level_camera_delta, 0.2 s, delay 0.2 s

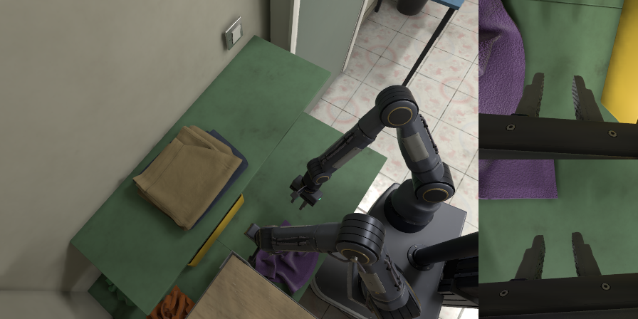R 114 1207 327, -26 93 -25, -72 -2 70, 31. L -55 1190 192, -26 95 16, -75 -30 59, 32. Base. Camera 2070, -9 91 40, 100 10 0

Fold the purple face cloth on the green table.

L528519471481491483500 B500500500
